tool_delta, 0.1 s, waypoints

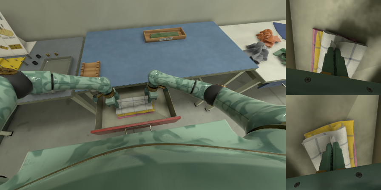R 46 617 286, -10 97 -23, 16 -22 -96, 2. L -178 618 247, 17 96 -20, -15 23 96, 2. Base. Camera 1402, 0 88 47, 100 0 0

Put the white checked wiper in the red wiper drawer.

R501501513503500500498 L502497511497500500499 B500500500
